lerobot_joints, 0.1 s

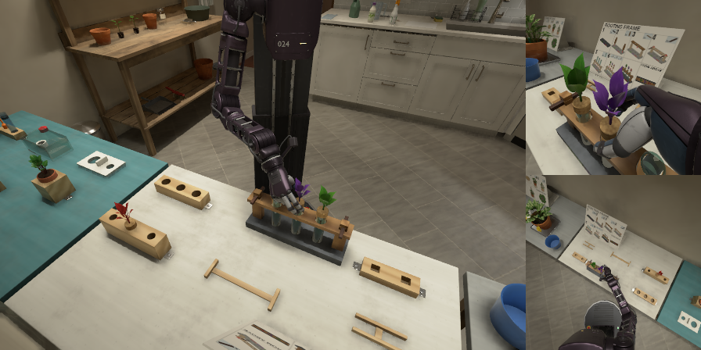R joints 11 15 -27 94 19 -45 51, 509 -20 159, 13 59 -80, 98 -18 2, 50, tips 13 8 105, 20 71 105, 6 71 105, -9 34 51, -19 33 47. Torso joints 867. Base. Camera 1035 -156 724, -75 5 -66, 7 100 0
{"j1.pos": 11.1, "j2.pos": 15.1, "j3.pos": -27.4, "j4.pos": 93.9, "j5.pos": 18.6, "j6.pos": -45.4, "j7.pos": 50.6, "grip.pos": 62, "thumb_x.pos": 13.2, "thumb_y.pos": 7.8, "thumb_z.pos": 104.6, "index_x.pos": 20.2, "index_y.pos": 70.7, "index_z.pos": 105.4, "middle_x.pos": 5.6, "middle_y.pos": 70.7, "middle_z.pos": 105.1, "ring_x.pos": -8.7, "ring_y.pos": 34.2, "ring_z.pos": 51.4, "little_x.pos": -18.6, "little_y.pos": 33.1, "little_z.pos": 46.6, "t1.pos": 867.1, "forward.pos": 0.0, "left.pos": 0.0, "turn_left.pos": 0.0}

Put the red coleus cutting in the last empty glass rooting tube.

{"j1.pos": 10.8, "j2.pos": 16.7, "j3.pos": -26.8, "j4.pos": 95.8, "j5.pos": 20.0, "j6.pos": -46.3, "j7.pos": 50.6, "grip.pos": 62, "thumb_x.pos": 12.2, "thumb_y.pos": 8.1, "thumb_z.pos": 104.6, "index_x.pos": 20.2, "index_y.pos": 70.9, "index_z.pos": 105.4, "middle_x.pos": 5.5, "middle_y.pos": 70.7, "middle_z.pos": 105.2, "ring_x.pos": -8.7, "ring_y.pos": 34.0, "ring_z.pos": 54.6, "little_x.pos": -18.4, "little_y.pos": 32.8, "little_z.pos": 47.0, "t1.pos": 867.2, "forward.pos": 0.1, "left.pos": 0.2, "turn_left.pos": 0.0}
